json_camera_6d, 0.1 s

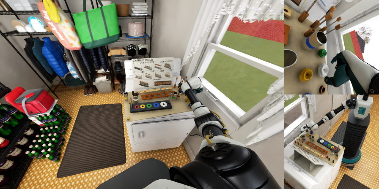R 467 7 830, 33 79 51, 48 -61 63, 33, tips 15 14 125, 15 80 125, 6 44 74, -10 41 66, -22 39 60. Base. Head -26 43. Camera 1558, 0 -73 -69
{"arm": {"position": [0.467, 0.007, 0.830], "rotation": [-0.810, -0.034, 0.586, 0.483, -0.606, 0.632], "gripper": 0.033, "thumb": [0.015, 0.014, 0.125], "index": [0.015, 0.080, 0.125], "middle": [0.006, 0.044, 0.074], "ring": [-0.010, 0.041, 0.066], "little": [-0.022, 0.039, 0.060]}, "base": [0.000, 0.000, 0.000], "head": [-0.451, 0.752]}

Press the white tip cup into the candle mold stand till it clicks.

{"arm": {"position": [0.468, 0.016, 0.838], "rotation": [-0.810, -0.033, 0.586, 0.483, -0.606, 0.632], "gripper": 0.034, "thumb": [0.015, 0.014, 0.125], "index": [0.015, 0.081, 0.125], "middle": [0.006, 0.044, 0.074], "ring": [-0.010, 0.041, 0.066], "little": [-0.021, 0.039, 0.060]}, "base": [0.000, 0.000, 0.000], "head": [-0.451, 0.752]}
